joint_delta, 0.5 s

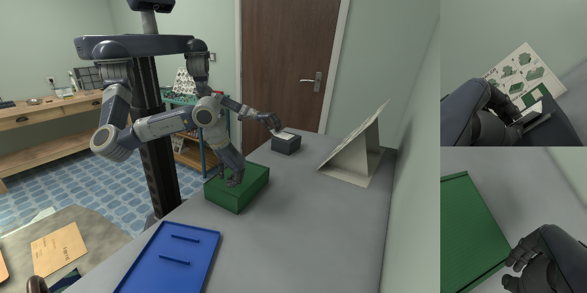R joints 34 60 -63 77 59 -88 3, 535 -156 921, -35 -7 -93, 81 48 -34, 10, tips 15 35 124, 21 59 125, 4 60 125, -13 60 122, -27 62 109. L joints -55 -49 61 91 -13 25 53, 440 404 873, 72 -9 -69, -69 8 -72, 0, tips 15 -41 123, 21 -53 125, 4 -54 124, -13 -52 120, -27 -54 110. Torso joints 598. Base. Camera 884 -583 1305, -58 68 -44, 77 63 -5

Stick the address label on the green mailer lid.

R500500500500500500500501t500500500i500500500m500500500r500500500 L435387538606537383583500t501492498i499508497m501503499r500501500l500503500
